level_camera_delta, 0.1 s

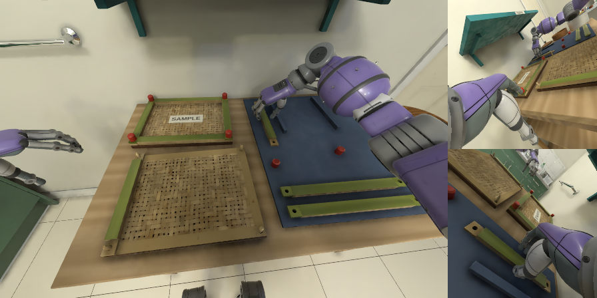R 159 350 459, -4 98 17, -100 -3 -9, 35, tips 15 22 125, 24 73 125, 6 72 125, -10 40 66. L -401 299 203, 24 94 25, -65 34 -68, 92, tips 15 7 125, 21 -100 126, 4 -100 125, -12 -101 122. Base. Head -5 50. Camera 386, 0 76 64, 100 0 0

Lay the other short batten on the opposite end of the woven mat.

R501510501500500500492t500505500i500496500m500495500r500500500 L500500500500500500501t500500500i500500500m500499500r500500500 E500500
